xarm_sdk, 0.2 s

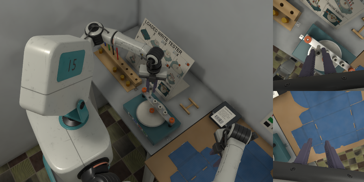R 497 -349 1040, 0 1 -100, -43 -90 -1, 40. L 487 105 995, 0 1 -100, 76 -65 0, 21. Base. Camera 41 -422 1997, 31 46 -83, 85 -53 2
right.set_servo_cartesian([496.9, -348.9, 1040.1, -179.5, -0.1, -25.7])
right.set_gripper_position(264)
left.set_servo_cartesian([486.8, 105.3, 994.8, -180.0, -0.3, 49.7])
left.set_gripper_position(138)
base.move(0.0, 0.0, 0.0)

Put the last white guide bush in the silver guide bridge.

left.set_servo_cartesian([484.9, 102.7, 974.0, -179.9, -0.4, 49.7])
left.set_gripper_position(0)
